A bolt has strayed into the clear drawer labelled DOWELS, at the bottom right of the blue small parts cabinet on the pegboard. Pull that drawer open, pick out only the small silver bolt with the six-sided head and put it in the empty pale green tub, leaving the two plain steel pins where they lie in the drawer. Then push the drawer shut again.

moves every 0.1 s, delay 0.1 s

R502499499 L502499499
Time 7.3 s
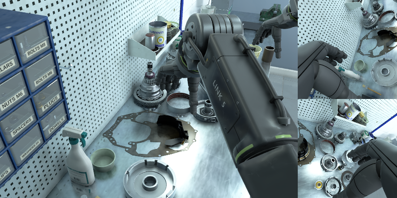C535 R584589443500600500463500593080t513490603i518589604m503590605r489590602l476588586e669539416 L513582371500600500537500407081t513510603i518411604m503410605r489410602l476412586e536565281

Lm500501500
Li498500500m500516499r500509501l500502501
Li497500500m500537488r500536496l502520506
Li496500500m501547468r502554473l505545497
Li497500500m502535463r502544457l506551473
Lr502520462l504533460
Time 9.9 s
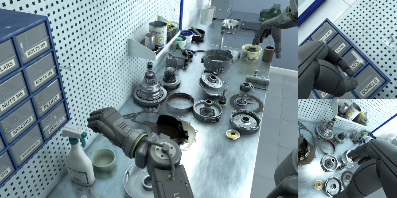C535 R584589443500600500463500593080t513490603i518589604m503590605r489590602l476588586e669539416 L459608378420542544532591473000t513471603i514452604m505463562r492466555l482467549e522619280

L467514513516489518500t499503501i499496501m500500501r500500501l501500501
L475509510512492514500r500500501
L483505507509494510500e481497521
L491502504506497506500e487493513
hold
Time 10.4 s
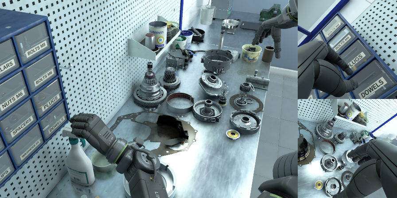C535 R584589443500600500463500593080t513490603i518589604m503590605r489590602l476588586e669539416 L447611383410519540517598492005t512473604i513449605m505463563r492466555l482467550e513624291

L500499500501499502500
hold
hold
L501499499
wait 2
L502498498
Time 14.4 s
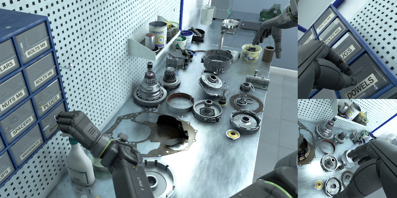C535 R584589443500600500463500593080t513490603i518589604m503590605r489590602l476588586e669539416 L438612388409517538516599493000t512466605i514454606m505463563r492466555l482467550e506614299

L502499499t504473484i506528483
L503499498m500500497l501500498
L506499497m500500497r500500498l501500498
L509499496t504474486r500500498
L513499495m500500497r500500498l500500498
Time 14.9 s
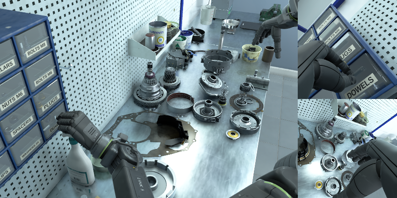C535 R584589443500600500463500593080t513490603i518589604m503590605r489590602l476588586e669539416 L438612388409517538516599493000t513465604i514455605m505463558r492466552l483467547e506615298

L516499493
L520499492i506526485m500500498r500500498l500500498
L523499490m500500498r500500498
L526499489
L529499488m500500498r500499498l500499499
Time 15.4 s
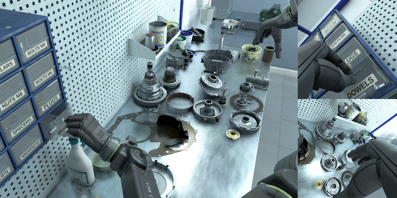C535 R584589443500600500463500593080t513490603i518589604m503590605r489590602l476588586e669539416 L446612384409517538516599493000t513465604i514456605m505463555r492467549l482467544e509617294

L531499487
L533499486
L533499486
L531499487
L527499489m500499499r500499499l500499499
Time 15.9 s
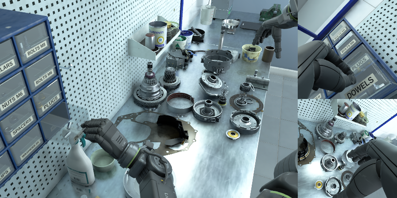C535 R584589443500600500463500593080t513490603i518589604m503590605r489590602l476588586e669539416 L458612379409517538516599493000t513465604i514456605m505463554r492466548l482466544e515619287

L523499491
L520499492
L517499493
L513499495
L510499496
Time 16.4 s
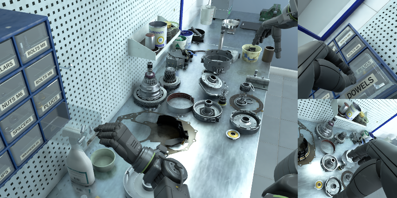C535 R584589443500600500463500593080t513490603i518589604m503590605r489590602l476588586e669539416 L465612376409517538516599493000t513465604i514456605m505462553r492465547l482465543e519619283

hold
hold
hold
hold
hold
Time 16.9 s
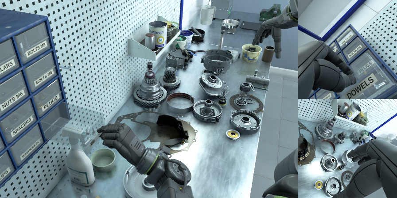C535 R584589443500600500463500593080t513490603i518589604m503590605r489590602l476588586e669539416 L466612376409517538516599493000t513465604i514456605m505462553r492465547l482465543e520620282

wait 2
Lt503476488i505524487r499499500
Lt501489495i502511495
Lt500501500i500499500r500501500
Lr501501500
Lt500501500i500499500
L502499499t501501500i500498500
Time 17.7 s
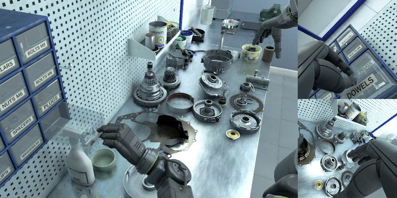C535 R584589443500600500463500593080t513490603i518589604m503590605r489590602l476588586e669539416 L466612376409517538516599493000t512468604i514453605m505462553r492465547l482465543e520620282

Lt500503500i499497500
Lt500505500i499495500m500502503r500501502l500501503
Lm500501503r499501505
Lm500500505l500502505
Lm500500503l500500503
Lm500502504r500500502l500500502
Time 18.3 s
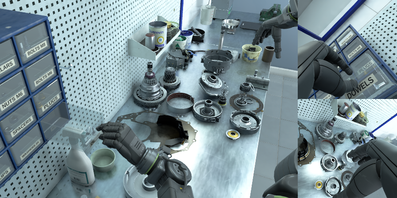C535 R584589443500600500463500593080t513490603i518589604m503590605r489590602l476588586e669539416 L466612376409517538516599493005t512473604i513448605m505463557r492466552l482467547e520620282

Lm500501504r500500502l500500501
Lm500500504l500500501
Lm500500502r500500502
L503499499499501498500m500499501l501500501
L504498498497502495500
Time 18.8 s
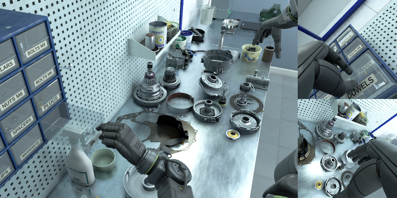C535 R584589443500600500463500593080t513490603i518589604m503590605r489590602l476588586e669539416 L466612376409517538516599493004t512473604i513448605m506464562r492466554l481466549e520620282

L506497497494504489500r500500501
L508495495491505483500
L510491495488507477500l500501501
L511488495486509473500
L510484496484510471500
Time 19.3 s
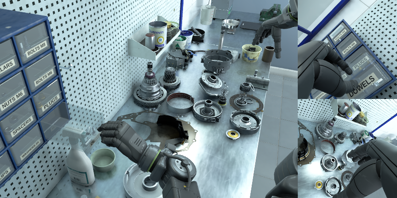C535 R584589443500600500463500593080t513490603i518589604m503590605r489590602l476588586e669539416 L468612374417539540534592482005t512473604i513448605m506463562r492466555l482467550e525615276

L509481497484511470500
L506475498484511470500
L504469500485511470500
L500467503485511470500
L497468506485511470500
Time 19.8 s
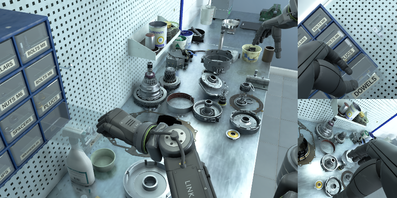C535 R584589443500600500463500593080t513490603i518589604m503590605r489590602l476588586e669539416 L470605373447576536563564457005t512473604i513448605m506463562r492466556l482467550e527595275

L493473510485511470500
L488480512485511470500
L484488514485512469500
L481495514485512469500e457497550
L480500514486511471500e460498553
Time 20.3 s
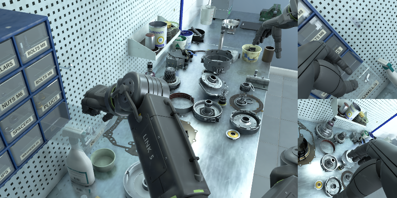C535 R584589443500600500463500593080t513490603i518589604m503590605r489590602l476588586e669539416 L466597377488597521574523437005t512473604i513448605m506463562r492466556l482467550e514586289

L480504512486509474500e467495552
L481506510488508477500e477486547
L483508508489507480500e486477542
L486507507492506483500e493471537
L490505506494504488500e498473530
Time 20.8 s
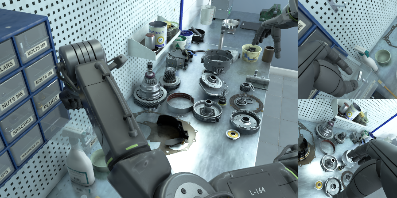C535 R584589443500600500463500593080t513490603i518589604m503590605r489590602l476588586e669539416 L459599380524597503567486427005t512473604i513448605m506463562r492466556l482467550e505580307

L494503505496502493500e499480522
L497501503498501497500e500489513
hold
L501500499
L502500499500500500500
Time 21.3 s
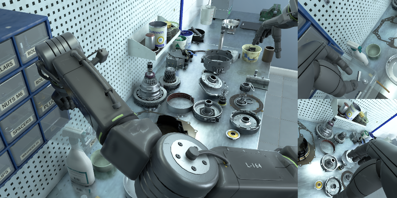C535 R584589443500600500463500593080t513490603i518589604m503590605r489590602l476588586e669539416 L456600382532595497563476426005t512473604i513448605m506463562r492466556l482467550e505575313

hold
L502499499
L502499499
L502500499502502500500
L503501499504503500500e500503496
L503504499507507500500e500506493
L504507500510510500500e501508490
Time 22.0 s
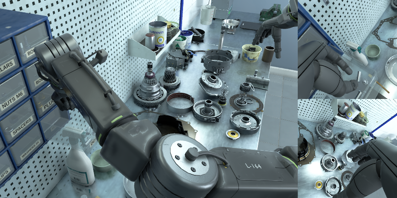C535 R584589443500600500463500593080t513490603i518589604m503590605r489590602l476588586e669539416 L457601382533595499561478424005t512473604i513448605m506463562r492466556l482467550e505576312

L505509500513512500500e498515489
L505511500514513500500e499516488
L505512500515514500500e499518488
L505515500514513500500e498520489
L506518500511510500500e498519490
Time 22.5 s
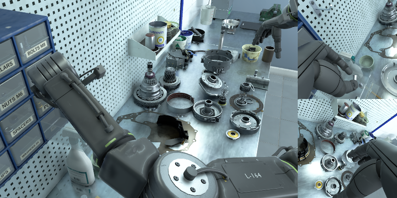C535 R584589443500600500463500593080t513490603i518589604m503590605r489590602l476588586e669539416 L458605383533594510547492412005t512473604i513448605m506463562r492466556l482467550e505582307

L506521500507507500500e499514492
L505520499
L504518499
L503513499
L502508499
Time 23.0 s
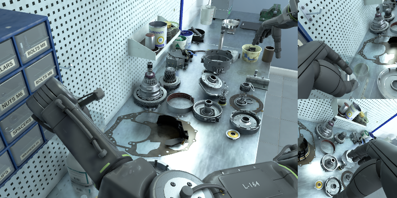C535 R584589443500600500463500593080t513490603i518589604m503590605r489590602l476588586e669539416 L459613383535593515540500408005t512473604i513448605m506463562r492466556l482467550e505585304

L502504499t500501500
hold
hold
hold
Lt500496500i500505500
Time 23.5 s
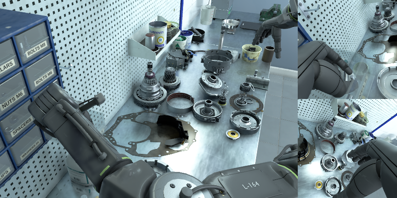C535 R584589443500600500463500593080t513490603i518589604m503590605r489590602l476588586e669539416 L459615383535593515540499408005t512473604i513448605m506463562r492466556l482467550e505585304

hold
Li501505500
Lt501496500i501506500
L502499499
Lt501500500i500503499
